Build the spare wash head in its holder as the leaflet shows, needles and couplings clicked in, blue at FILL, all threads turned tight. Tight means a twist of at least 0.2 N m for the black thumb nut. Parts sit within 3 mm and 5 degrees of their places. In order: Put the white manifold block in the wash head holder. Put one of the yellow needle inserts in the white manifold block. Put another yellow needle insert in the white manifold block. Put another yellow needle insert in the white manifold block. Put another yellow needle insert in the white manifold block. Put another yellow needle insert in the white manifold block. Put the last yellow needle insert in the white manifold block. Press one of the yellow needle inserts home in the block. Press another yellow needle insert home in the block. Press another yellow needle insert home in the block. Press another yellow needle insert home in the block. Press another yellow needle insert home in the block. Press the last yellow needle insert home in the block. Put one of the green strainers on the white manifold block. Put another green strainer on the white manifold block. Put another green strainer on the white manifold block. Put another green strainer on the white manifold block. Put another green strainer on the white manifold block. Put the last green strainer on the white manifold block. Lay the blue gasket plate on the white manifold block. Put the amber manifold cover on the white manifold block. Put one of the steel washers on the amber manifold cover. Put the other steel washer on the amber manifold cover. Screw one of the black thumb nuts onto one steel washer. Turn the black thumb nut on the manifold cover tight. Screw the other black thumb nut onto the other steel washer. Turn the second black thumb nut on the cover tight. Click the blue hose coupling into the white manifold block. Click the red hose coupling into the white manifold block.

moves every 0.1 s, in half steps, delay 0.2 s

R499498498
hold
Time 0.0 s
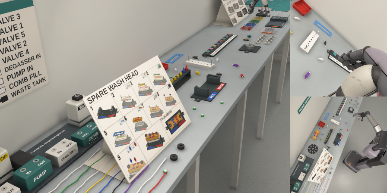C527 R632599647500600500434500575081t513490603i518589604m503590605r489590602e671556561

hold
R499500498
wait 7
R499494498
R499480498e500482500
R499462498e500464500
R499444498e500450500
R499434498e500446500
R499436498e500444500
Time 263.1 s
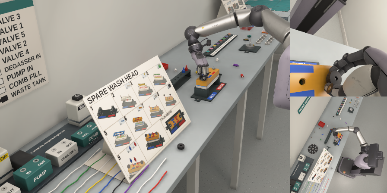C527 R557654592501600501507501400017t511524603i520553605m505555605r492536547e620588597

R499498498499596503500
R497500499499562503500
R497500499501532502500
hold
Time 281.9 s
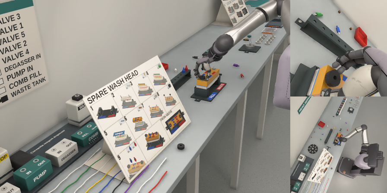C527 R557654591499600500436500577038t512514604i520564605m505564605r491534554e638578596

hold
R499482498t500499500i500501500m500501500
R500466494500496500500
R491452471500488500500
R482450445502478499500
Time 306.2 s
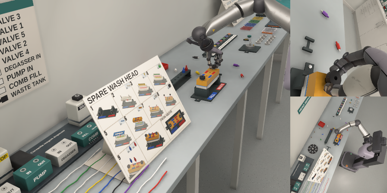C527 R575653622500600500596500527018t512524604i521554605m506555605r491536547e620582616

R502500499500640500500
R502500499500640500500
R502498499500640500500
R502498499499642498500t504516495m499492497
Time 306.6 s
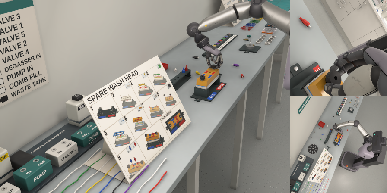C527 R575653622499600500587500450018t512524604i521554605m506555605r491536547e623587620

R501498497499642498500e595510546
R501500497500642500500
R501498497500640500500
R501498497500640500500
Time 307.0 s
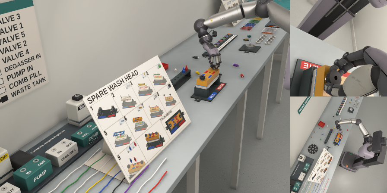C527 R575653622500600500526500403018t512524604i521554605m505555605r491536547e636588626

R501498497500642500500
R501498497499634503500
R501498497500614504500
R500498496500584504500t501509498i499494499m500495498
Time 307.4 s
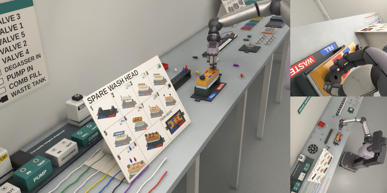C527 R575653622502600501449502414018t513525604i521555605m505555605r491536547e655585629

R500498496499550503500t500501500i500499500m500499500
Rt500499500i500501500m500501500
Rt500498500i500502500m500502500
Rt500497500i500504500m500503500
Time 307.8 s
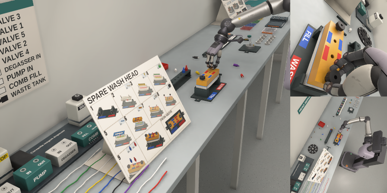C527 R575653621500600499416500445020t513523604i521556606m505556606r491536547e662583628

Rt500495500i500505500m500506500r500499501
Rt500495500i499504500r500499504
Rr500498506
Ri499501500r500499506
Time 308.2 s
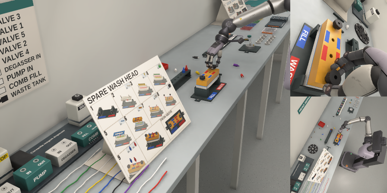C527 R576653621500600499415500447028t513520604i521560606m505561606r492535547e662582628

Rr500499505
R499498498502492499500
R499498498502470499500r500500502
R499500498502442499500
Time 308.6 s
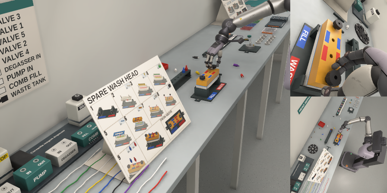C527 R576653621500600500415500447033t513517604i520562606m505563606r492534553e662582628

R500500500500408500500
R498500501500384500500
R497498499498368501500
R497498497498362501500
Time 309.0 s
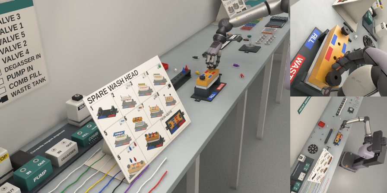C527 R576653622501600501439501421033t513517604i520562606m505563606r492534555e654586629

R498498494498360501500
R499498496497358499500
R499498496499358498500
R499498496499358498500
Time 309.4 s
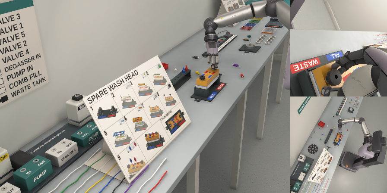C527 R575653622500600501511501401033t513517604i520562606m505563606r492534555e636589626

R499498496499360498500
R500496496499360498500
R500496496500360500500e460474469
R500496496500360500500e478456470
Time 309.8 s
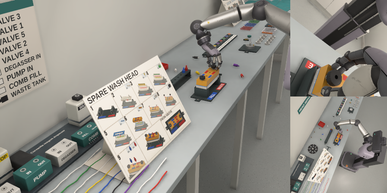C527 R575654622500600500579500438033t513517604i520562606m505563606r492534555e623589620

R499498496500360500500
R500498496501360497500
R501498497501360497500
R501498497500360500500
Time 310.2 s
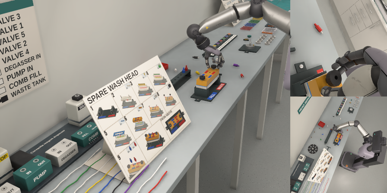C527 R575653622499600500599501512033t513517604i520562606m505563606r492534555e620582616

R500498496500360500500
R500496496500358500500
R502496495502358499500
R502498495500360500500
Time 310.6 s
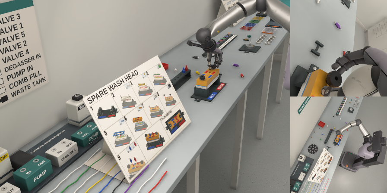C527 R575654622500600500561500579033t513517604i520562606m505563606r492534555e628576618

R502498493500360500500
R502498493500360500500e616512538
R502498495502358499500
R502498495502358499500
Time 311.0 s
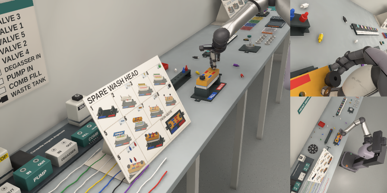C527 R575653622500600499496501600033t513517604i520562606m505563606r492534555e639574622

R501498497503360501500
R500498496501368502500e598538515
R499498498501386502500
R497496499501414504500
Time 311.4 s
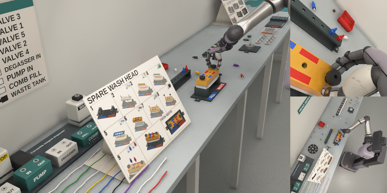C527 R576654621501600499420501560033t513517604i520562606m505563606r492534555e662580627

R497496499501448504500
R497496499
hold
hold
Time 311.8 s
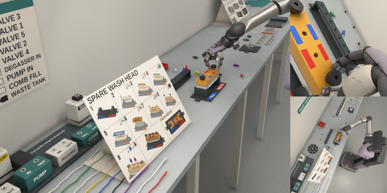C527 R575653621500600500402500519033t513517604i520562606m505563606r492534555e667582628

hold
Rt500502501i500497500m501497500
Rt500504501i500494500m501494500
Rt500505500
Rt500506500i500494500m500494500
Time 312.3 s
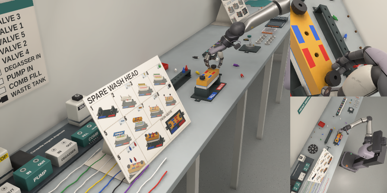C527 R575653621500600500401500517031t513518605i520561606m505561606r492534555e667582628

Rt500503499i500498499m500498499
Rt500507498i499496499m499497498r500500499
Rt501513496i499494498m499494497r500500497
Rt501516495i499492498m499492497
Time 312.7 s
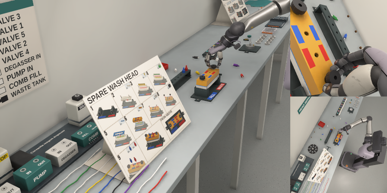C527 R575653621500600500401500517021t513523604i520556605m505557605r492534555e667582628

R499498498500502500500
R499498498500518500500i499491498m500493498r500500498
R499498498502542499500t502515496r500500498
R499498498502574499500r500500498
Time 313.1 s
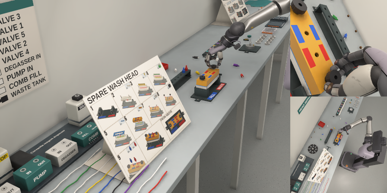C527 R575653621500600500402500519018t512525604i520555605m505555605r492534552e667582628

R499498496500602500500r500500498e444480494
R497498499501622502500
R497498499501634502500i498491497r500501498
R497498499501640502500
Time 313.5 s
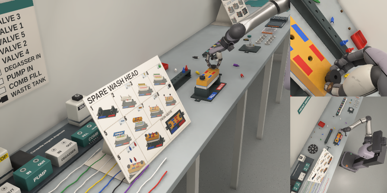C527 R575653621501600500422501563018t512525604i520555606m505555605r492534550e659578627

R497498499503642501500e375480467
R497498499503642501500r500501498
R497500499503640501500
R499500498502640499500
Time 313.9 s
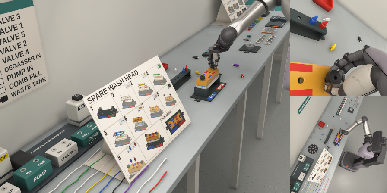C527 R575653621500600499490501599018t512524604i520554605m505554605r492535548e640574622

R499498498502640499500
R500498500500642500500
R500498500500642500500
R500500500500642500500
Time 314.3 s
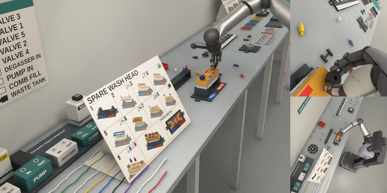C527 R575653621500600500555500583018t511524604i520554605m505555605r492536547e629576618

R500500500500640500500t504516495r500501500
R500498500500640500500
R500498500500640500500
R500498500500640500500
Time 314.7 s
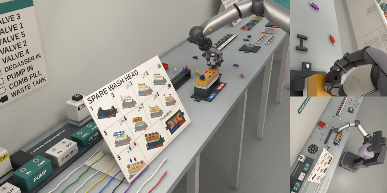C527 R575653622500600500600500509018t512524604i520555605m505555605r492536547e620583616

R502498499500640500500
R502500499500640500500
R502498499499642498500
R502500499499642498500e584508544
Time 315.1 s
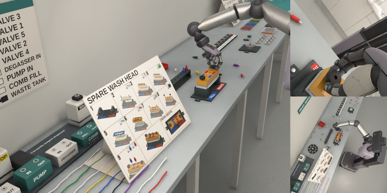C527 R575653622499600500577501436018t512524604i520555605m505555605r492537547e623587620

R502498499499642498500
R502498499500640500500e613502542
R501498497500640500500
R501498497501642502500
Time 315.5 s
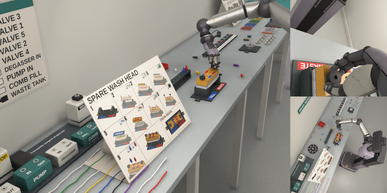C527 R575654622500600500518500402018t512525604i520555605m505555605r492537547e633588625

R501498497501640502500
R500498496499626503500
R500498496499604503500t502513496m500494498
R500498496500570504500t501506498i499496499m500497499
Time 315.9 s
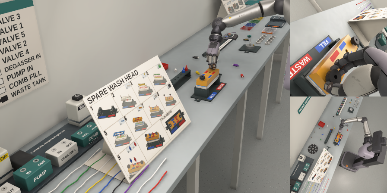C527 R575654622501600501436502423018t513525604i520556605m505555605r492537547e656585629

R500498496499538503500t500499500i500501500m500501500
Rt500498500i500502500m500502500
Rt500498500i500503500m500503500
Rt500497500i500504500m500504500
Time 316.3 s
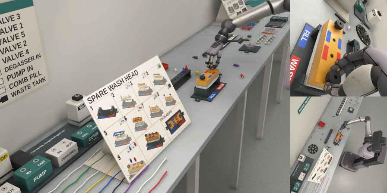C527 R575653622500600500416500446022t512523604i520557605m505557605r492537547e662583628

Rt500494500i500505500m500505500r500499503
Ri500503500r500499504
Rr500499504
Rr500499505
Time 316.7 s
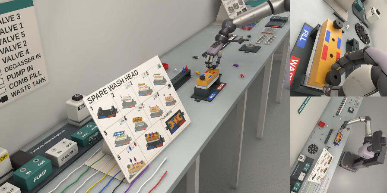C527 R575653621500600500415500447031t512518604i520562605m505562605r492536549e662583628

hold
R499498498500484500500r500499504
R499500498502462499500
R498500501502428499500
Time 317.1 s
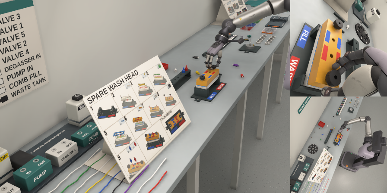C527 R576653621500600500417500445033t512517604i520562605m505563605r492535554e662583629

R498500501500398500500
R497498499500376500500
R497498497498364501500
R499498496498360501500
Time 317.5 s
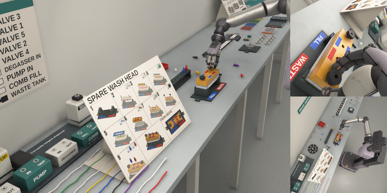C527 R576654622501600501452501412033t512517604i520562605m505563605r492534555e652587629

R499498496498358501500
R500498496498358501500
R499498496497358499500
R499498496499360498500
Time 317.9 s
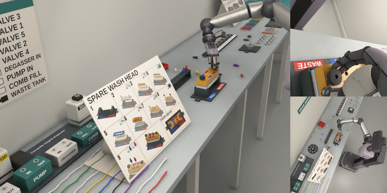C527 R575654622499600501529501404033t512517604i520562605m505563605r492534555e634589626

R499498496499360498500
R500496496501360497500
R500496496502360499500e465462466
R500496496500360500500
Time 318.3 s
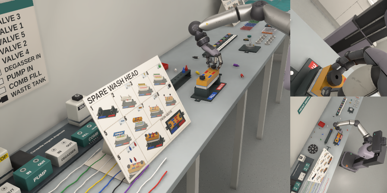C527 R575654622500600500588500453033t512517604i520562605m505563605r492534555e622589620

R499496496500360500500
R500498496499360498500
R500498496501358497500
R500498496502360499500
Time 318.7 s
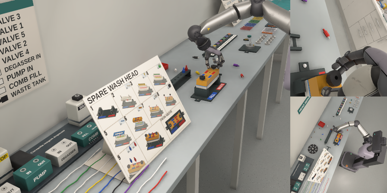C527 R575654622499600500596501530033t512517604i520562605m505563605r492534555e621582617

R500498496500360500500
R500496496500360500500
R502498495500360500500
R502498495500358500500
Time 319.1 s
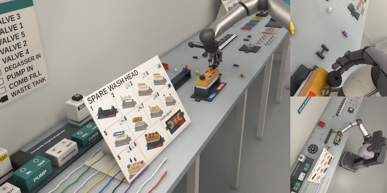C527 R575654622500600500546500589033t512517604i520562605m505563605r492534555e629576619

R502498495502358499500
R500498496502360499500
R502498495502360499500
R502498495500360500500
